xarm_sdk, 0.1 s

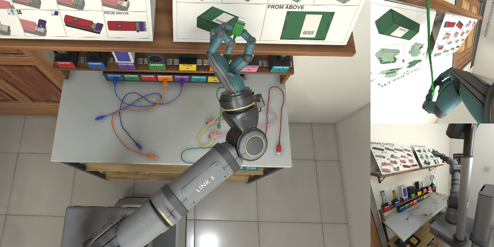R 482 -301 707, 69 -34 64, 44 90 0, 6, tips 14 26 91, 15 51 92, 6 37 54. Base. Camera 166 -216 1145, 29 1 -96, 3 -100 0
arm.set_servo_cartesian([482.5, -300.7, 706.6, 0.4, 50.0, -25.7])
arm.set_gripper_position(58)
arm.move_thumb(14.4, 25.9, 90.6)
arm.move_index(15.2, 50.9, 91.9)
arm.move_middle(5.5, 37.1, 53.6)
base.move(0.0, 0.0, 0.0)

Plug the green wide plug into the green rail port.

arm.set_gripper_position(0)
arm.move_thumb(17.1, 45.3, 79.4)
arm.move_index(19.4, 31.4, 78.5)
arm.move_middle(5.5, 37.1, 54.3)
base.move(0.0, -0.1, 0.0)
